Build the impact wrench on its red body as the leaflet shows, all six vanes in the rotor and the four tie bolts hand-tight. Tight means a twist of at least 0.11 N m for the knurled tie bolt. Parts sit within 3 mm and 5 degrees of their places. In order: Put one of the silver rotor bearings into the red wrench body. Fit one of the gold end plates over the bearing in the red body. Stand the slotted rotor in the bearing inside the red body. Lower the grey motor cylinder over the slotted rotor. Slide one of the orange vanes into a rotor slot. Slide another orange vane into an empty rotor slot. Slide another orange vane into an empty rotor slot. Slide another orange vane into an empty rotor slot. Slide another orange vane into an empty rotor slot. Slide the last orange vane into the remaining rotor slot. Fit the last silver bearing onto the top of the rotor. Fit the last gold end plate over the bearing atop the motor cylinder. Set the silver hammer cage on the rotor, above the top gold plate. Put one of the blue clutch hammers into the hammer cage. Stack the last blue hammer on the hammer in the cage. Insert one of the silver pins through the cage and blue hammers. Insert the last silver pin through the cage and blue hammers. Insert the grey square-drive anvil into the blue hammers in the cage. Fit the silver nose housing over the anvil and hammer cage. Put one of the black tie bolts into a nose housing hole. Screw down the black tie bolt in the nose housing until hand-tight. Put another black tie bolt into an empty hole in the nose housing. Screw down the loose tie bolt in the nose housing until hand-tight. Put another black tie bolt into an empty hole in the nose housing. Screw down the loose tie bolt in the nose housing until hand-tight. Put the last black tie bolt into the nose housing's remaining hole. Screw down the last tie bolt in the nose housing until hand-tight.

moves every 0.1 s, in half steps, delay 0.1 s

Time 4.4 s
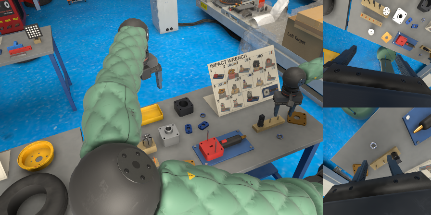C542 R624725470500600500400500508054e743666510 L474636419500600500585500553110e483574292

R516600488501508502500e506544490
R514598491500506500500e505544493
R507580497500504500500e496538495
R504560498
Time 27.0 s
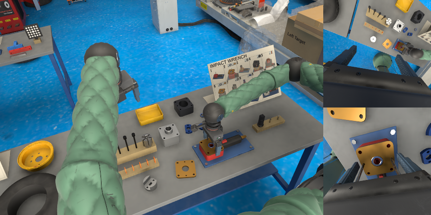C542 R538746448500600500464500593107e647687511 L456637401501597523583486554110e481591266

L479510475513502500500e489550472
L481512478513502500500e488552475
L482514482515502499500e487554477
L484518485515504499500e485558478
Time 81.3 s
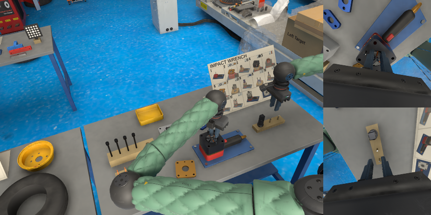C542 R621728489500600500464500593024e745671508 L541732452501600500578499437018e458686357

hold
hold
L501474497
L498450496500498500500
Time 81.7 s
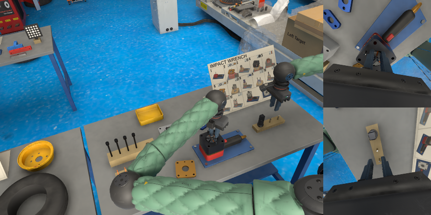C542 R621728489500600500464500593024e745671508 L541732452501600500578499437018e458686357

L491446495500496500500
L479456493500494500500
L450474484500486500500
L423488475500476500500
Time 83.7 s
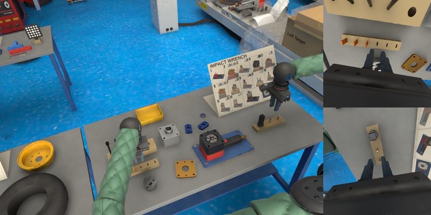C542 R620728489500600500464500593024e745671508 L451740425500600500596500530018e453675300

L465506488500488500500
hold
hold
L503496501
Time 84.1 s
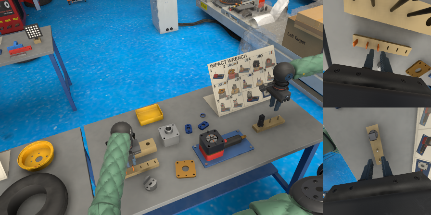C542 R620728489500600500464500593024e745671508 L444742423501600500593499537018e454675297

hold
L504506500499500503500
L507514501
L505516502
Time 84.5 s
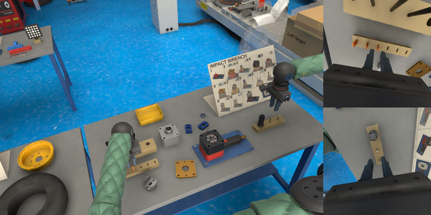C542 R620728489500600500464500593024e745671508 L445743424500600500593500537018e454675297

L503512501
L502510499
L504508498
L504504498
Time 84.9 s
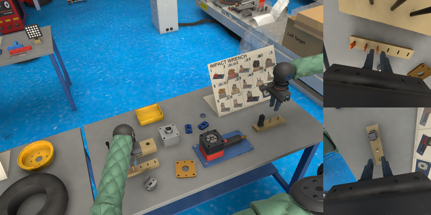C542 R620728489500600500464500593024e745671508 L445747424499600500593501537018e454677298

hold
hold
L502496499500500500482
hold
hold
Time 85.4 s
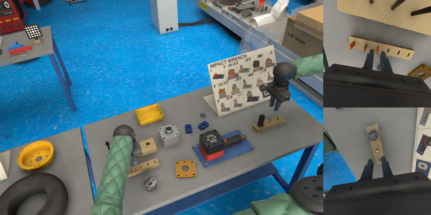C542 R620728489500600500464500593024e745671508 L445747424500600500593500537008e454677298

hold
L504484498
L504460498e496486511
L505446502e496486511
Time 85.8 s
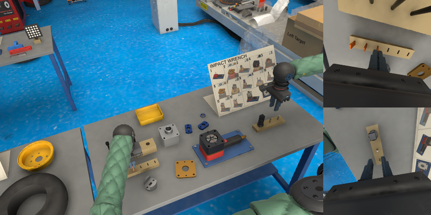C542 R620728489500600500464500593024e745671508 L445746424500600500593500536002e454677298

L511448504500504500500e497494512
L531458505500510500500e497498517
L559458512500518500500
L581458516500526500500
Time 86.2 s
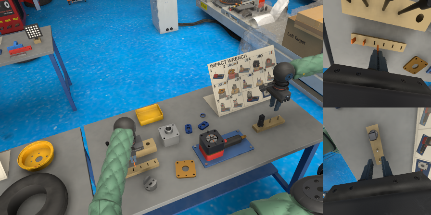C542 R620728489500600500464500593024e745670508 L449736425499600500595500532002e453673298

L596460520500532500500
L603462521500534500500
L605464520498534501500
L603466521499534498500e494500556
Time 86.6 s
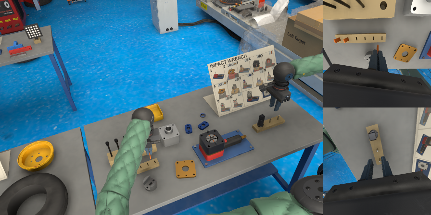C542 R620728489500600500464500593024e745670508 L469728429499600500600501509002e453673302

L606466522499534498500
L606466522500534500500
L608470521500536500500
L606472522499536498500
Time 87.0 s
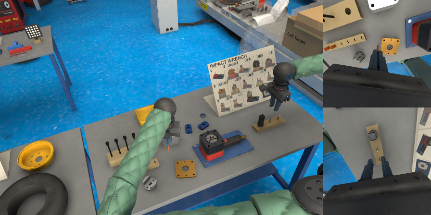C542 R620728489500600500464500593024e745671508 L491722434499600500599501484002e452674313

L605472520499534498500
L608472521500534500500
L608474521500536500500e506504590
L606478522500536500500e510504595
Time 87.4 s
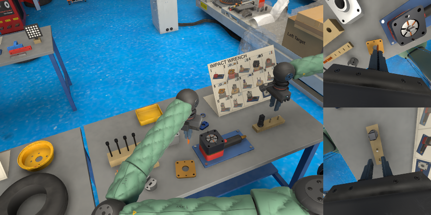C542 R620728489500600500464500593024e745671508 L513716439499600500591501459002e452675328

L601484520500534500500e514510593
L583496515499526498500e511510574
L558508510499518498500e510512553
L530510503500510500500e508514530
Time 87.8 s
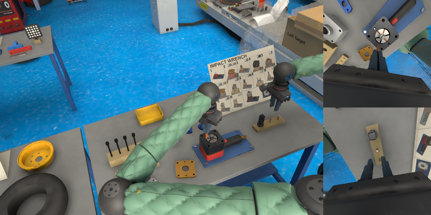C542 R621729489500600500464500593024e745671508 L532715443499600500580500440002e454676345

L515506499502506499500
hold
hold
hold
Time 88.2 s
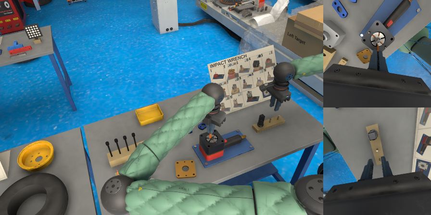C542 R621728489500600500464500593024e745670508 L535716443500600500578500437002e455677348

L496506497500498500500
L495514498499498503500
L496520497
L499522498
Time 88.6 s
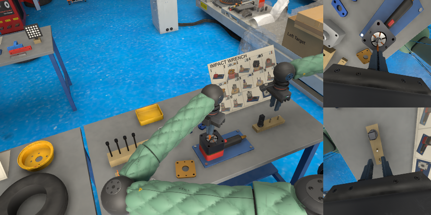C542 R621728489500600500464500593024e745670508 L535718444499600500578501438002e455678348

L499520498
L499516498
L501522497
L501530497
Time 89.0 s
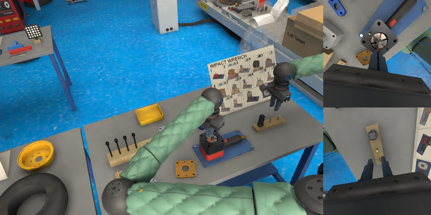C542 R621728489500600500464500593024e745670508 L534723444499600500578501438002e455680348

L501534497
L499532498
L501524497
L501514497
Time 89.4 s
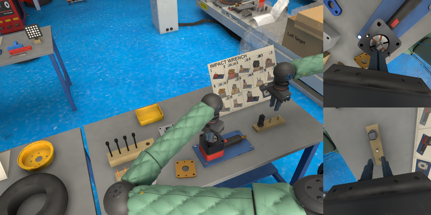C542 R620728489500600500464500593024e745670508 L535730444499600500578501438002e456684347

L499506498
L499500498
hold
hold
L501498497502500499516
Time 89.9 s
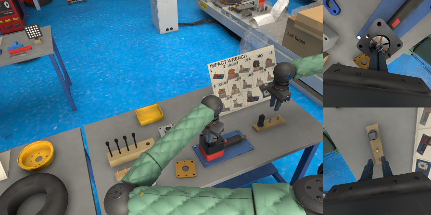C542 R621728489500600500464500593024e745670508 L534732443499600500578501438002e456685346

hold
hold
hold
hold
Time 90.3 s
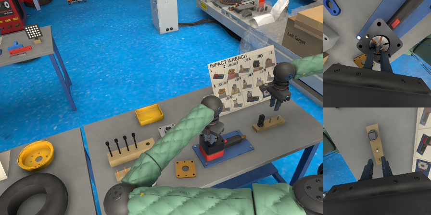C542 R621728489500600500464500593024e745670508 L535732443499600500578501438018e456685346

hold
L492482497500496500500
L480470494500492500500
L449470487500484500500
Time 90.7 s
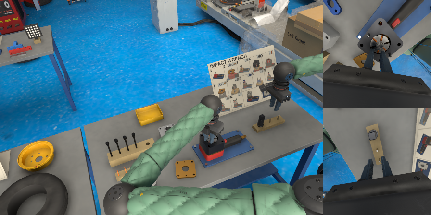C542 R620728489500600500464500593024e745671508 L533730443499600500579501439018e456685346

L423482479500478500500
L402492476500472500500e487480426
L392502474500468500500e489482423
L388508474500466500500e493484426
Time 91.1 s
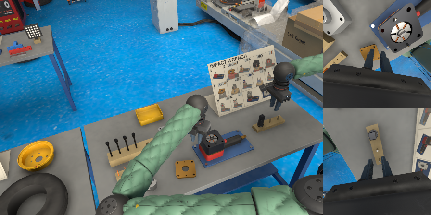C542 R621728489500600500464500593024e745670508 L517727440499600500589501453018e453680334

L390512475500466500500
L393512476500466500500
L393514476500468500500
L392516474501468502500
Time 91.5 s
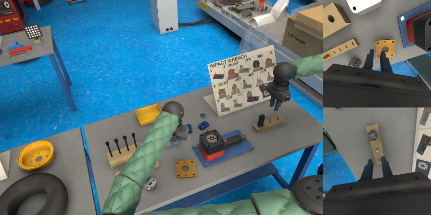C542 R620728489500600500464500593024e745671508 L493730435500600500597500477018e452677317

L395516475501468502500
L392518474501466502500
L393518476500466500500e502492472
L396520477500468500500
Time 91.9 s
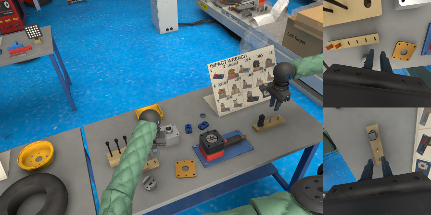C542 R620728489500600500464500593024e745671508 L470735429500600500600500501018e453676305

L393518476501468502500
L397520476501468502500
L397518476500468500500
L413514480500472500500
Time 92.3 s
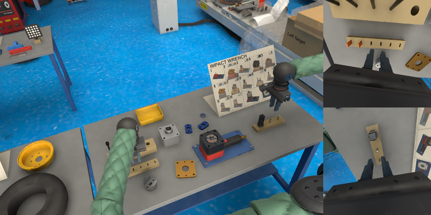C542 R620728489500600500464500593024e745671508 L447739425500600500597500525018e453675299

L436510487501480502500
L465504492501488502500
hold
L502494499
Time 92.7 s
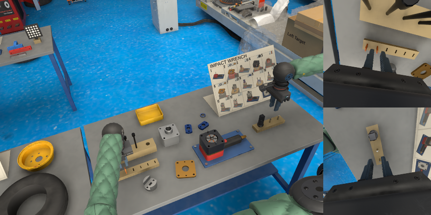C542 R620728489500600500464500593024e745671508 L435742422500600500593500537018e454675297

hold
L502496499
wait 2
L504496500
hold
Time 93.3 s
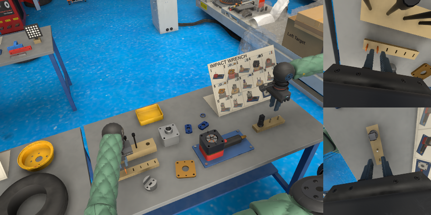C542 R620728489500600500464500593024e745671508 L435742422500600500593500537018e454675297

hold
hold
L504510500
L504524500
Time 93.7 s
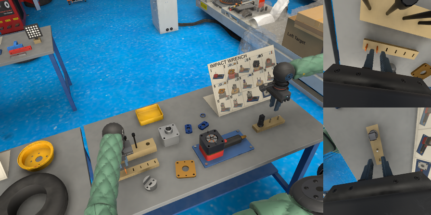C542 R620728489500600500464500593024e745671508 L435742422500600500593500537018e454675297

L504524500e498508519
L503516501
hold
hold
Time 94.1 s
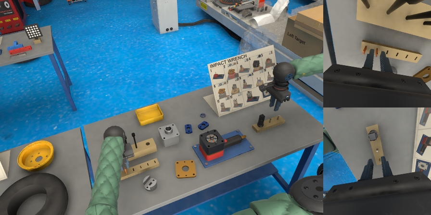C542 R620728489500600500464500593024e745671508 L436747422500600500593500537018e454676298

L504496498500502500482
hold
L502496499
hold
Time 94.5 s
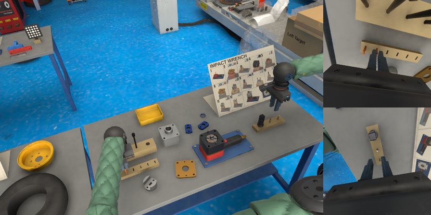C542 R620728489500600500464500593024e745671508 L436747422500600500593500536003e454676298

L502492499
L502472499
L504452500
L509448500501498502500
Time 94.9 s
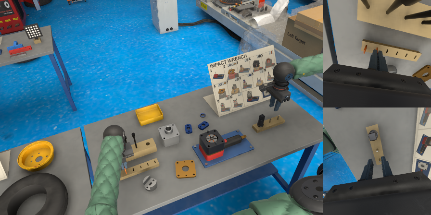C542 R620728489500600500464500593024e745671508 L436744422500600500593500536002e454675298

L517458503500494500500
L537460509500488500500
L563460516500482500500
L586460521500474500500
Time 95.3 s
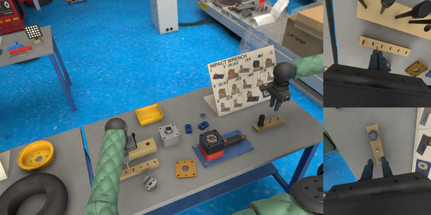C542 R620728489500600500464500593024e745671508 L441735424500600500591500542002e454674297

L596462525500470500500e494498534
L602464526500470500500
L603466526500470500500
L601470525499470498500
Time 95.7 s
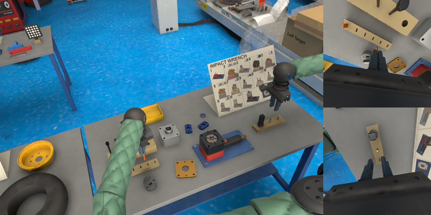C542 R620728489500600500464500593024e745670508 L461728429499600500580501560002e453673302

L602470526499470498500
L604470527500470500500
L606470527500468500500
L603472526500468500500e497508568
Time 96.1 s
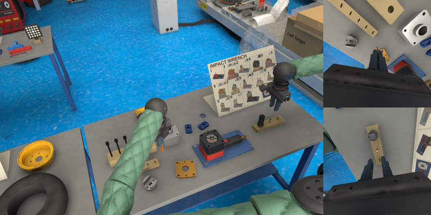C542 R620728489500600500464500593024e745671508 L482722435499600500565501576002e452675311

L603472526501468497500
L604472527501470497500
L603476526500470500500
L606478527500468500500
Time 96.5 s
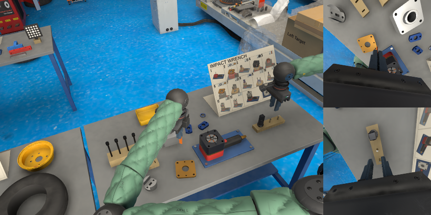C542 R620728489500600500464500593024e745671508 L504717441500600500545500589002e452676325

L603480526500468500500e510510590
L601484525500470500500
L591490523500472500500
L572502516501478497500
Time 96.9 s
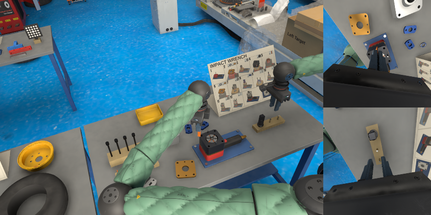C542 R620728489500600500464500593024e745670508 L525714446499600500524500597002e454678342

L545510510501486497500
L519508502
L505502497500498500500
hold
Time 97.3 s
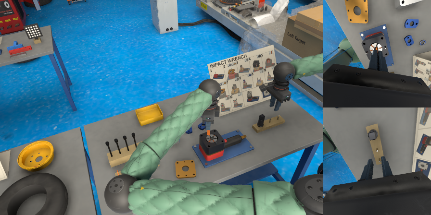C542 R621728489500600500464500593024e745670508 L533715449500600500515500599002e456681351

hold
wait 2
L499498498
L496498497
hold
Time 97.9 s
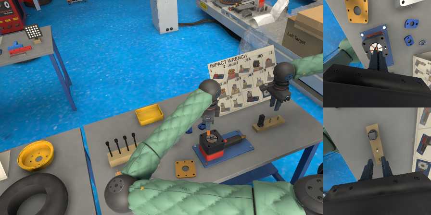C542 R621728489500600500464500593024e745670508 L533716449500600500515500599002e456681352

hold
hold
L501508497
L499518498
L499524498
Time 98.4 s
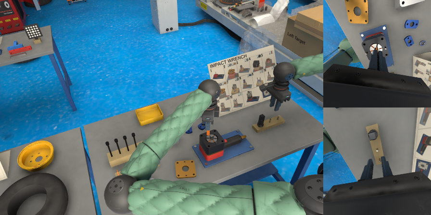C542 R621728489500600500464500593024e745670508 L533716448500600500515500599002e456682351

L499522498
L500520496
L501516497
L499522498
